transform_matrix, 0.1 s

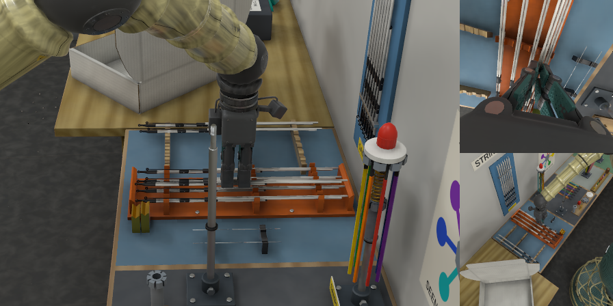R 679 19 73, 0 0 -100, -7 -100 0, 7. Camera 516 -1053 820, 12 83 -54, 99 -12 3
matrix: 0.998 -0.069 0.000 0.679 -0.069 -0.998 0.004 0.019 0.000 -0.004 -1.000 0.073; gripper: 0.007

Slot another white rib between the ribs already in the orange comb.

matrix: 0.998 -0.064 0.000 0.680 -0.064 -0.998 0.004 0.019 0.000 -0.004 -1.000 0.066; gripper: 0.000
